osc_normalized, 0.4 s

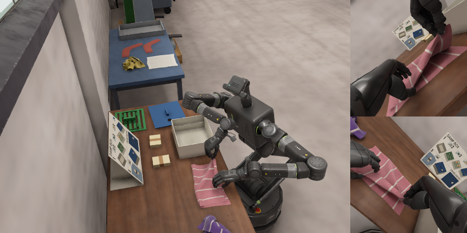R 427 115 93, -1 1 -100, 98 -18 -1, 0, tips 15 38 126, 21 51 126, 4 48 126, -13 47 122, -28 49 109. L 485 260 32, 35 -26 -90, -72 54 -44, 35, tips 15 -22 125, 21 -72 125, 4 -72 125, -13 -73 122, -27 -74 109. Base. Camera 1220 1210 1356, -38 -72 -58, -86 51 -7

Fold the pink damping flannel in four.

[0.002, 0.006, -0.002, 0.000, 0.000, 0.000, 1.00, 0.000, 0.000, 0.000, 0.000, 0.000, 0.000, 0.000, 0.000, 0.000, 0.000, 0.000, 0.000, 0.000, 0.000, 0.000, 0.013, -0.010, -0.006, 0.000, 0.000, 0.000, 0.26, 0.000, 0.000, 0.000, 0.000, 0.000, 0.000, 0.000, 0.000, 0.000, 0.000, 0.000, 0.000, 0.000, 0.000, 0.000, 0.000, 0.000, 0.000]
